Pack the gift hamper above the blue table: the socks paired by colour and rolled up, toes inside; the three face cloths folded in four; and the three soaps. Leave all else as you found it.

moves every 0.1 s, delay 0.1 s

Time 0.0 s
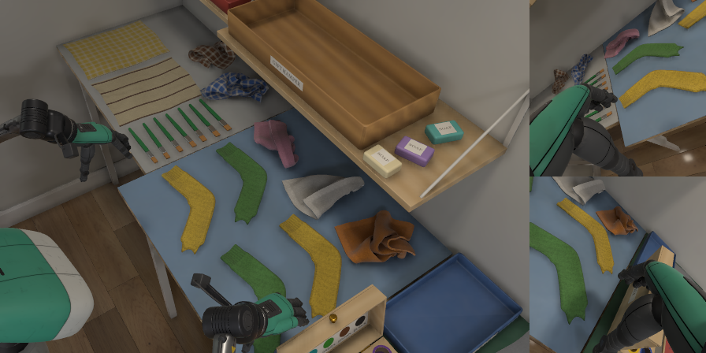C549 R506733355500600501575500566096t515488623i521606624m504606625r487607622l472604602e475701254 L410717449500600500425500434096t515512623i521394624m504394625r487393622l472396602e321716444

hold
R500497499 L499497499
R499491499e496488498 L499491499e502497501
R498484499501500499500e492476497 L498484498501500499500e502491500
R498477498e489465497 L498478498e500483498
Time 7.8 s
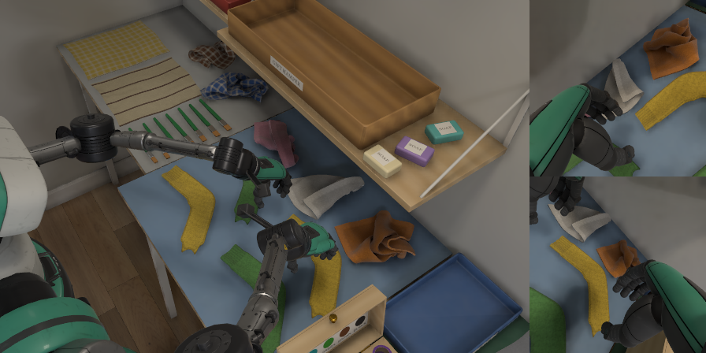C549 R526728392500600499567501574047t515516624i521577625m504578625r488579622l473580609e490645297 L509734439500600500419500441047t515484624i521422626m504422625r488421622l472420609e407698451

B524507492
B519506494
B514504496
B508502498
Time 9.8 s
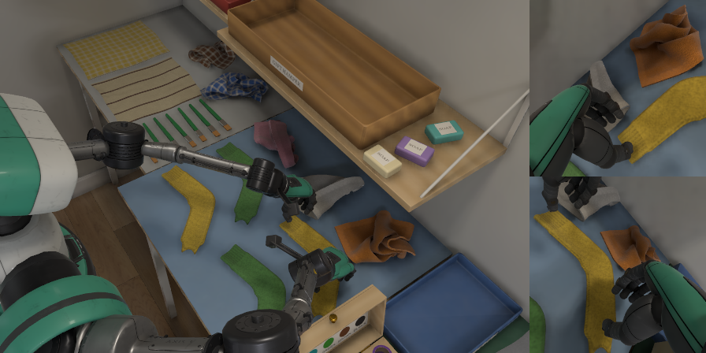C549 R538757394499600500562501578040t515520624i522574625m504574625r488575622l473577609e502658309 L525757442499600500417499444037t515479624i521427625m504427625r488426622l472424609e422707452

R500517500 L500516500e500503498
R499515500 L499515500
R499513500 L499512500
R500508500 L499510500
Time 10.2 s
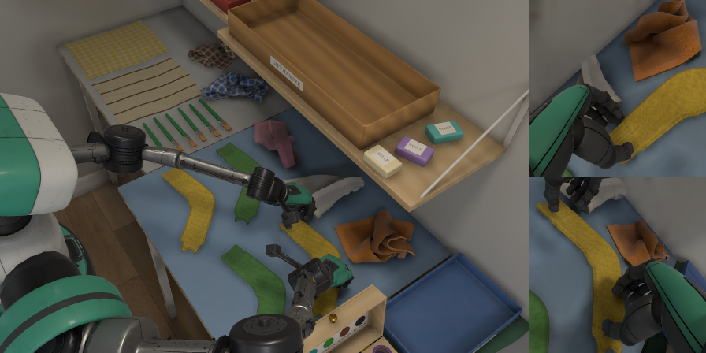C549 R538764394499600500563500578040t515519624i521574625m504574625r488575622l473577609e504663310 L524763442500600500417500444037t515479624i521427625m504427625r488426622l472424609e421708451

R500504500 L500506500
R500502500
L500501500
L500500500
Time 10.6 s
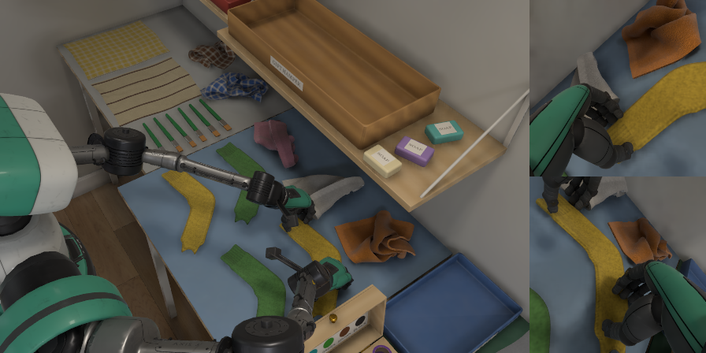C549 R538765394499600500563500578040t515519624i521574625m504574625r488575622l473577609e504664311 L524765442500600500417500444037t515479624i521427625m504427625r488426622l472424609e421709451

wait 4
R499499500
L500499500
R500499500
hold
hold
L499500499
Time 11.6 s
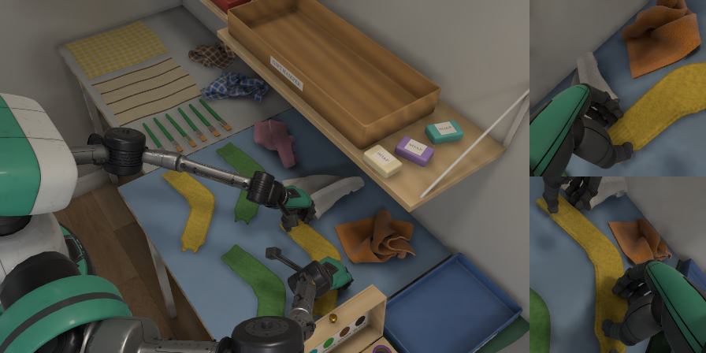C549 R538765394499600500563500578040t515519624i521574625m504574625r488575622l473577609e504664311 L525765442500600500417500444037t515479624i521427625m504427625r488426622l472424609e422709451

R500501500 L499501499
R499502500 L500502500
R499503500 L500503500
R500503499 L500503500
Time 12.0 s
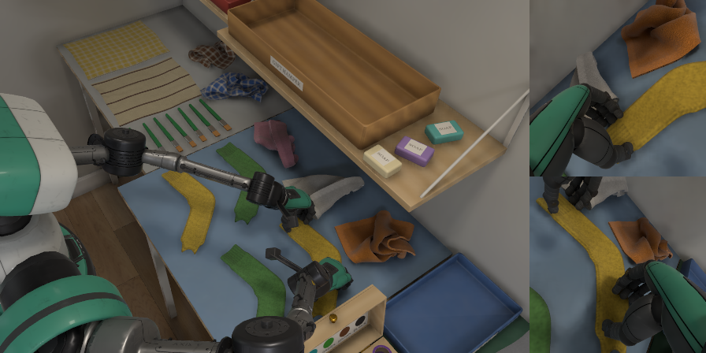C549 R538766394499600500563500578040t515519624i521574625m504574625r488575622l473577609e504664311 L525766442500600500417500444037t515479624i521427625m504427625r488426622l472424609e421709451

R500503499 L499503500
R500502500 L500502500
R500502500 L500502500
R500502500 L500503500
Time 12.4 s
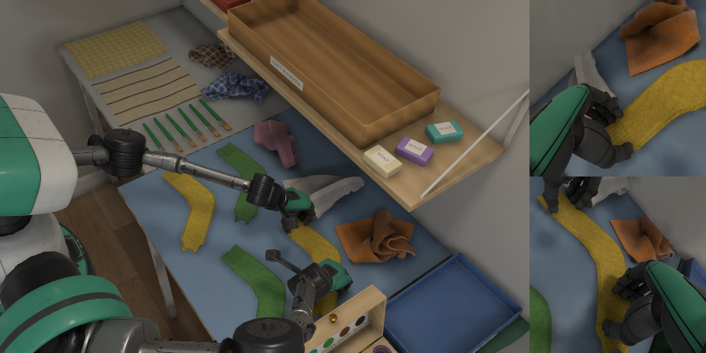C549 R538767394499600500563500578040t515519624i521574625m504574625r488575622l473577609e504665311 L525767442500600500417500444037t515480624i521427625m504427625r488426622l472424609e422710450

R500503500 L499503500
R500502500 L499502500
hold
L500502500
R500501500
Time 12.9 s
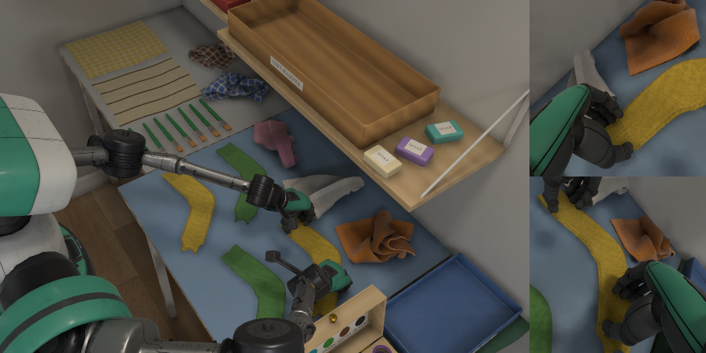C549 R538768394500600500563500578040t515519624i521574625m504574625r488575622l473577609e504666311 L524767442500600500417500444037t515479624i521427625m504427625r488426622l472424609e421710450

hold
Ri500499500m499500500
R500502500
L500503500i501500500
hold
R500503500 Li501500501
Rm500501501 Li500500501
Rt500501500r500495500l500495500 Lt500499500r500504500l500504500
Rt500509499i500496500m501498500r500494500l500493500 Lt500491499i499504499m500502500r500506500l500506500
Rt501517497i500491499m501496499r500495500 Lt501483496i499508498m500504499
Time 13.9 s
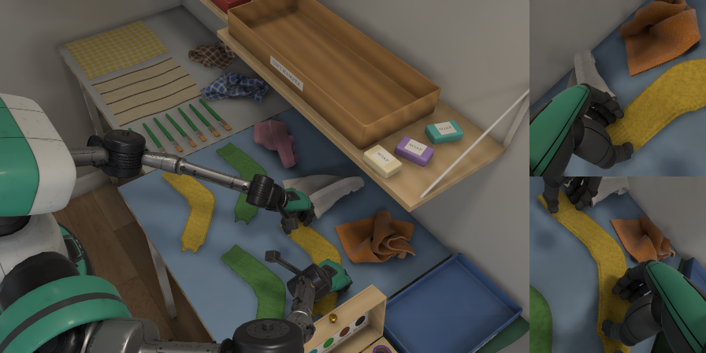C549 R538768394500600501563500578040t515519624i521574625m504574625r488574622l473576609e504666311 L525767442500600500417500444037t515480624i521428626m504427625r488427622l472425609e421710450

Rt502522495i500488498m500494499r500497500l500497500 Lt502478494i500511497m500506498r500503500l500503500
Rt502517496i500489498m500494499r500496500l500497500 Li500510498m500506499r500503500l500503500
Rt501510497i500492498m500494499r500495500l500495500 Lt501491498m500505500r500503500l500503500
Rt500501500i500496499r500494500l500494500 L499502499t500497500r500504500l500504500
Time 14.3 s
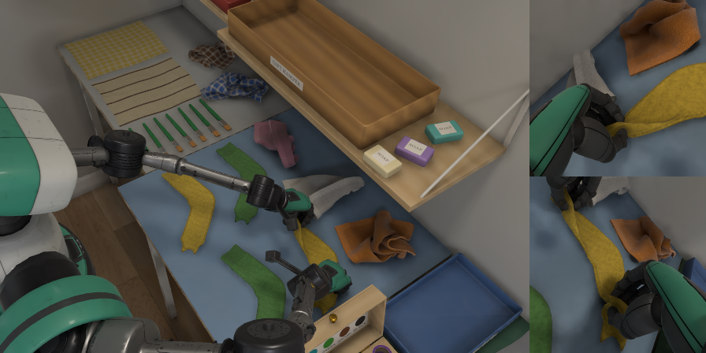C549 R538768394500600501563500578007t517542620i521562624m504567624r488567622l473569609e504666311 L525768442500600500417500444006t517457619i521439623m504434623r488434622l472432609e421710450

Rt499496502i500499501m500498501 Lt499502502i500501501r500504500l500504500
R500502499t499493503i500501501r500497500l500497500 Lt499505503i500500501m500501501r500504500l500504500
Rt499493503r500497500l500497500 L500503500t499507503i500499501
R500503499i500502501 Lt499506502r500503500l500503500
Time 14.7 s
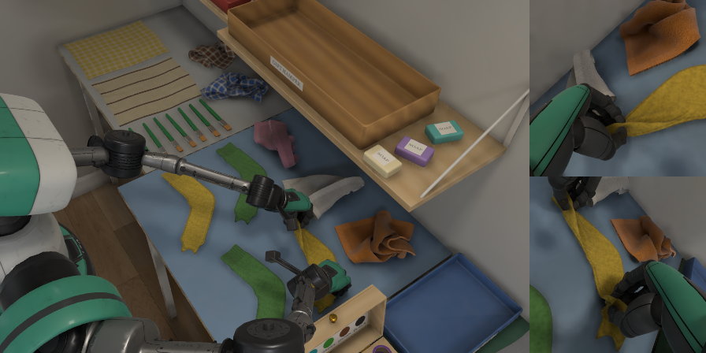C549 R538768394500600501563500578009t516538622i521560624m504564624r488561622l473563609e504666311 L524768442500600500417500444007t516460621i521440624m504436624r488438622l472436609e421710450

Rt499496501r500498500l500498500
Ri500502501 Lt499503501i500498501
Rt499495501i500503501m500501501r500503500l499503500 Lt499505502i500497502m500499501r499498500l500498500
Rm500500501r500504500l500505500 Lt500504501i500496501r500498500
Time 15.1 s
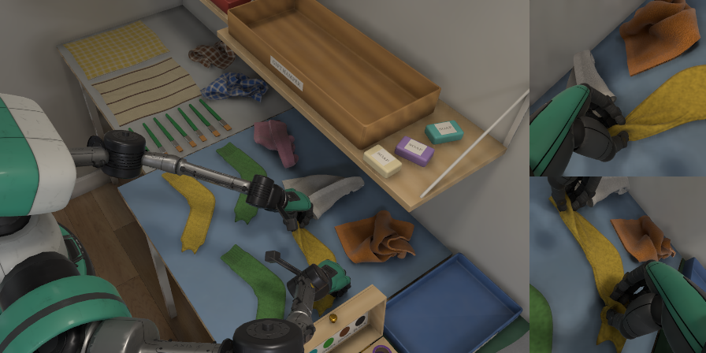C549 R538768394500600501563500578013t515534623i521560624m504564624r488559622l473561609e504666311 L525768442500600500417500444010t515464623i521440624m504437624r488441622l472439609e421710450

Rt500499501i500502501m500501501r500499500l500499500 Lt500497499i500499500m500501500r500501500l500501500
Rt500505499i500499500m499500500l500497500 Lt501491497i500502499m500503499
Rt501509498i500497499m500499500 Lt501492498i500502500m500502500
R500503500t501514495i500493498m500497499 Lt501490497i500504499m500502499
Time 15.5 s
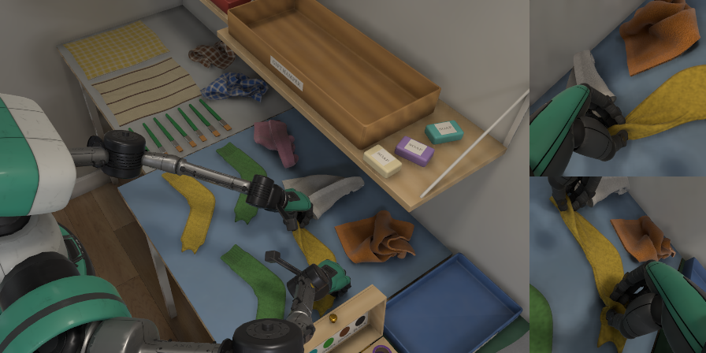C549 R538768394500600501563500578010t515537623i521560624m504563624r488559622l473561609e504666311 L525768442500600500417500444004t516459621i520441624m504439624r488441622l472439609e422710450

Rt502515495i500492498m500496499l500499500 Lt501489496i500506498m500503499
R500502499t501511496r500499500 L499503500t501490496i500506498r500501500
R500502499i500493498m500497500r500498500l500499500 Lt501490496l500501500
Rt501510496l500498500 Li500507498
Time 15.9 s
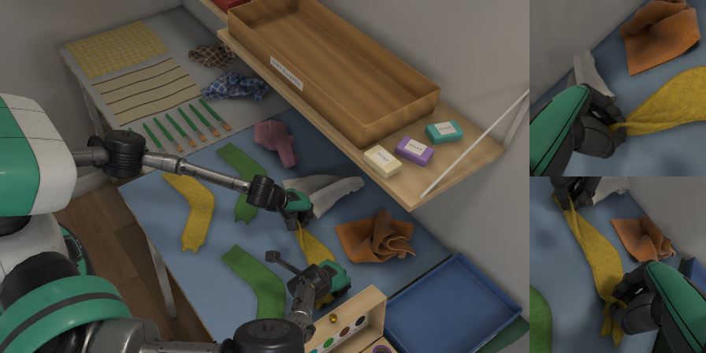C549 R538768394500600501563500578000t516545621i521558624m504559624r488557622l473559609e504666311 L525768442500600500417500444001t516456621i521441624m504440624r488442622l472440609e421710450

R500503500i499492497m500497499r500498500 Lt501490496m500503499
Ri499491497l500498500 Lr500501500
Rr500498500
Rt502510496 Lt501489496l501501500
Li499508498
R500503499m500498500l500499500
Lm500503499r500501500
Rt502511496 Li500509497m500504499l500501500
R500500499499500500500i499490497 L499501500t501488495
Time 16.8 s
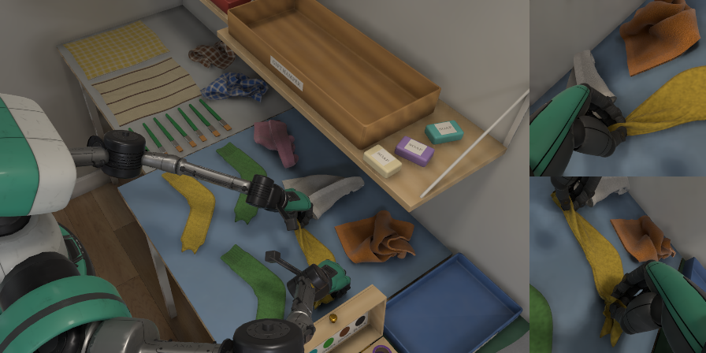C549 R538768394500600501563500578000t516545621i521558624m504557624r488555622l473557609e504666311 L525768442500600500417500444000t516456622i520441624m504441624r488444622l473441609e421710450

R500495499 L499497500
R500488500t502511495m501497499r500499500l500499500 L500489500
R499480500t502512495i500489496r500498500 L500481499r500501500
R498477500 L498477498
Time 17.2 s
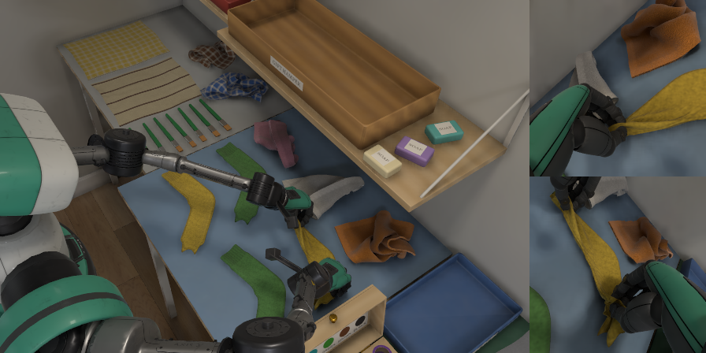C549 R538763394500600500563500578000t515545621i520558625m504557624r488554622l473556609e504663310 L525764442500600500417500444000t516456622i521441624m504441624r488444622l473442609e421709451

R498478500 L497478498
R497481500499499499500l500499500 L498481499
R497485500 L498485499
R495488502 L495488500i500510497
